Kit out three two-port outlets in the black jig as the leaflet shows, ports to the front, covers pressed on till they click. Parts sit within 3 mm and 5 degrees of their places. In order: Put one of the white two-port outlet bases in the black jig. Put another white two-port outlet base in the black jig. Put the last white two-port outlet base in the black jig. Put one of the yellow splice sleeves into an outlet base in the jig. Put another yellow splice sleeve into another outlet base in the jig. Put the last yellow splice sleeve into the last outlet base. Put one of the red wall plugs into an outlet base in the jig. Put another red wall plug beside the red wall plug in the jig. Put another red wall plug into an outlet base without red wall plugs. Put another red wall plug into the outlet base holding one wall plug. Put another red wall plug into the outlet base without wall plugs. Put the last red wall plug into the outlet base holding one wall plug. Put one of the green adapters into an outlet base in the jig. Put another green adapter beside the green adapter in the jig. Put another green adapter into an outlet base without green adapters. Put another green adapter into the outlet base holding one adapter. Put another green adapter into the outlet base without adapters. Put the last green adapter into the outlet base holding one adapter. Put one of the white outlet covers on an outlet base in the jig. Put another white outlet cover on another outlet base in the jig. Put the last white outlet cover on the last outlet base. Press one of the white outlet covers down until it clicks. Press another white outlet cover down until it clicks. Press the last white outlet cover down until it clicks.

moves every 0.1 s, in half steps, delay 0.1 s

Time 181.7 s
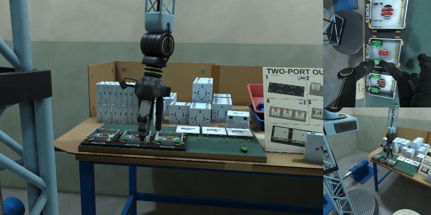C513 R486570474488598486514516598010t500482676i530612666m500515679r470612667e497387478

R493502502498498484500
R497500500498498493500
hold
hold
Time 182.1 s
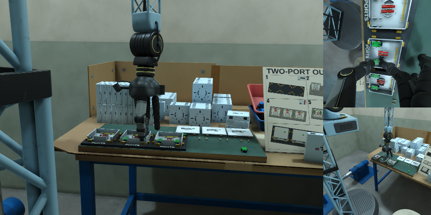C513 R485570474497599484513516598010t500482676i530612666m500515679r470612667e481386485

hold
hold
Ri500500501
Rt500502499i500502499m500496498r500503498
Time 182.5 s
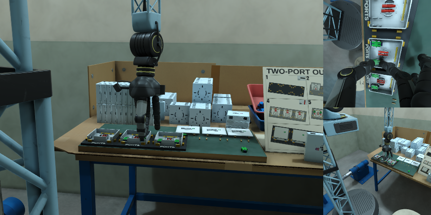C513 R485570474497599484513516598010t500482676i530612666m500515679r470612667e481386485

Rt500500499i500508495m500500499r500508494
Rt500498500i500511491m500503500r500512491
Rt500497500i500510492m500503500r500510492
hold
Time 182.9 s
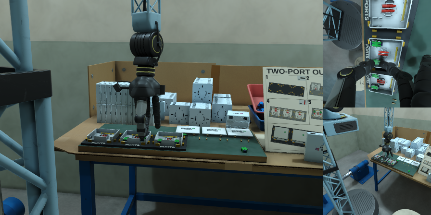C513 R485570474497599484513516598012t500482675i530621661m500517678r470621660e481386485

Rt500497501i500505496
R500496500t500497501i500502498r500502498
R500492500t500497501
R499484499i500501499
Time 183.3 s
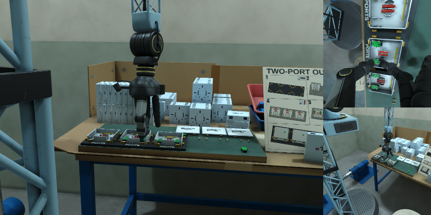C513 R485570474497599484513516598015t500480676i530623658m500519678r470623659e481386485

R501478499t500498500
R507478498t500500499i500503497
R514486497t500501500
R532492495503500500500t500501500
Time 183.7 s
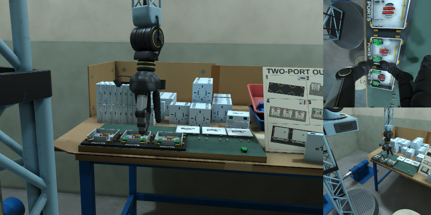C513 R486566474497599484513516598017t500478676i530623659m500519678r470623659e481382484

R555496491504500498500
R579500486506500500500
R592500485506500500500
R599500483506500500500
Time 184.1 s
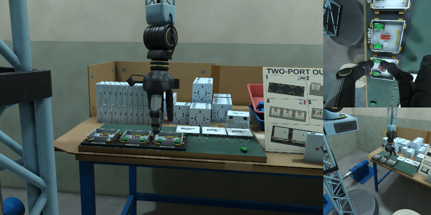C513 R499565471498599487513513598016t500479676i530622659m500519678r470623659e491381480

R600500484507500498500
R599500483
R600500481504500498500
R601500483507500498500
